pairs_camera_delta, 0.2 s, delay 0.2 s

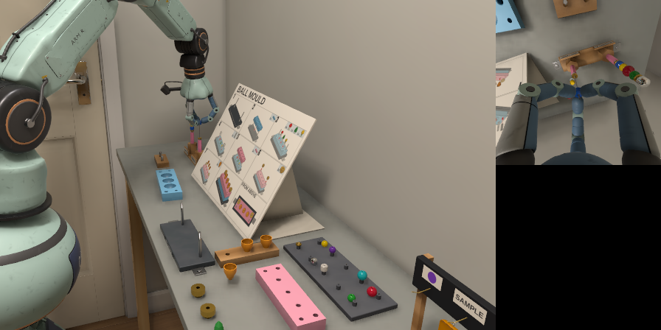R -147 -127 1412, 4 87 49, 39 -46 79, 9, tips 0 -13 132, 11 6 132, -11 5 132. Base. Camera 514, 1 -93 -35

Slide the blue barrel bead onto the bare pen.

position x=+0 y=+28 z=+10 grip=-9 thumb thumb_x=+0 thumb_y=+4 thumb_z=-3 index index_x=-4 index_y=-3 index_z=-2 middle middle_x=+4 middle_y=-3 middle_z=-3 | base forward=+0 left=+0 turn_left=+0.0
